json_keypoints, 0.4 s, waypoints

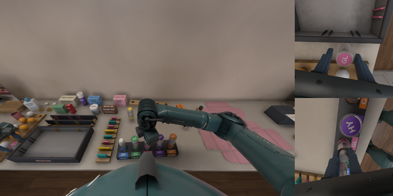R 332 0 954, 1 0 -100, -90 -43 0, 18. L 337 691 885, -1 0 -100, -98 20 1, 48. Base. Head 0 41. Camera 115 0 1406, 75 0 -66, 0 -100 0
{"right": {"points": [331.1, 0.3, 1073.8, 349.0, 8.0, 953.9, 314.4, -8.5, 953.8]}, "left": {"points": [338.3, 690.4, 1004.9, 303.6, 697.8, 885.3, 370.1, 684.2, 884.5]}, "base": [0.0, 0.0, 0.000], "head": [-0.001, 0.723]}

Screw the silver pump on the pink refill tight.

{"right": {"points": [330.8, -0.3, 1073.9, 346.7, 6.3, 954.1, 317.4, -7.5, 953.8]}, "left": {"points": [337.6, 691.0, 990.9, 303.5, 698.7, 871.2, 370.0, 685.1, 870.6]}, "base": [0.0, 0.1, 0.000]}
